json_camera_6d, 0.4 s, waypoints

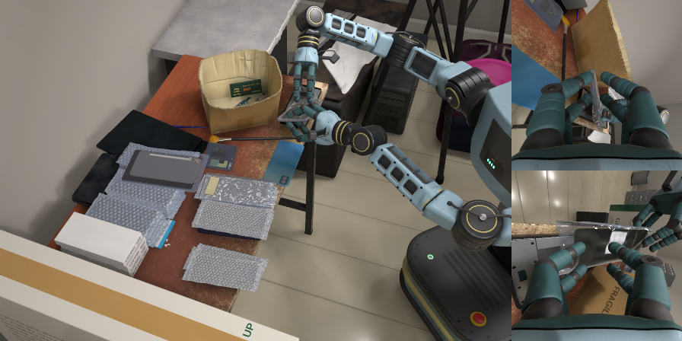R 133 -209 1588, -10 99 -8, -13 -9 -99, 30, tips 19 -23 131, 19 23 131, -19 23 131, -19 -23 131. L 104 -133 1468, -74 -28 61, 6 -93 -35, 9, tips 19 12 131, 19 -12 131, -19 -12 131, -19 13 131. Camera 1127, -5 -65 -76
{"right": {"position": [0.133, -0.209, 1.588], "rotation": [0.987, 0.088, -0.136, -0.128, -0.092, -0.987], "gripper": 0.030, "thumb": [0.019, -0.023, 0.131], "index": [0.019, 0.023, 0.131], "middle": [-0.019, 0.023, 0.131], "ring": [-0.019, -0.023, 0.131]}, "left": {"position": [0.104, -0.133, 1.468], "rotation": [-0.672, 0.218, -0.708, 0.064, -0.935, -0.349], "gripper": 0.009, "thumb": [0.019, 0.012, 0.131], "index": [0.019, -0.012, 0.131], "middle": [-0.019, -0.012, 0.131], "ring": [-0.019, 0.013, 0.131]}}

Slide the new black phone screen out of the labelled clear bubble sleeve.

{"right": {"position": [0.133, -0.209, 1.588], "rotation": [0.987, 0.088, -0.136, -0.128, -0.092, -0.987], "gripper": 0.030, "thumb": [0.019, -0.023, 0.131], "index": [0.019, 0.023, 0.131], "middle": [-0.019, 0.023, 0.131], "ring": [-0.019, -0.023, 0.131]}, "left": {"position": [0.102, -0.126, 1.470], "rotation": [-0.681, 0.245, -0.690, 0.049, -0.925, -0.377], "gripper": 0.000, "thumb": [0.019, 0.005, 0.131], "index": [0.019, -0.006, 0.131], "middle": [-0.019, -0.003, 0.131], "ring": [-0.019, 0.005, 0.131]}}
